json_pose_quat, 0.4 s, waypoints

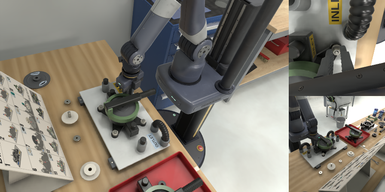R 370 6 34, 0 1 -100, -96 -28 0, 17. Base. Camera 709 546 740, -42 -53 -74, -86 50 13
{"arm": {"position": [0.370, 0.006, 0.034], "rotation": [0.002, -0.800, 0.600, 0.001], "gripper": 0.017}, "base": [0.000, 0.000, 0.000]}

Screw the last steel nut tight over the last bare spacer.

{"arm": {"rotation": [0.003, -0.982, 0.188, 0.000], "gripper": 0.000}}
